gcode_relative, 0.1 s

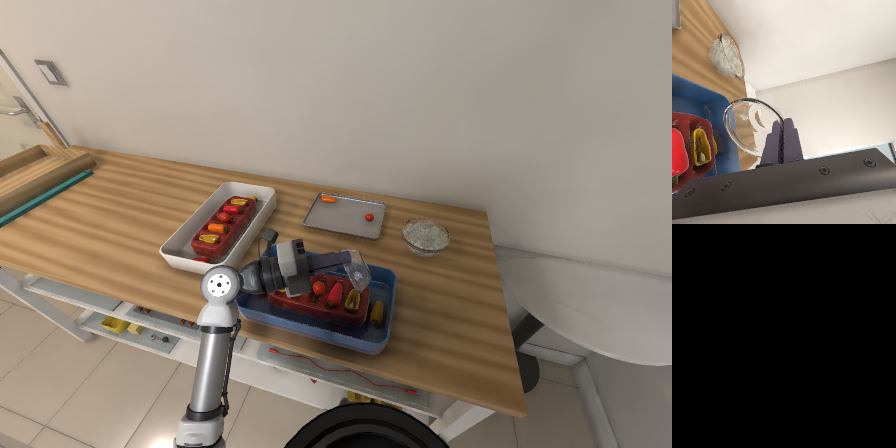R 576 97 157, 50 -87 1, -1 1 100, 3. Base. Head 16 43. Camera 250 22 561, 70 20 -68, 27 -96 0

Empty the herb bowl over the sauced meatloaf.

G91 G1 X0.0 Y0.0 Z0.0 A0.0 B0.0 C0.0 S0.0
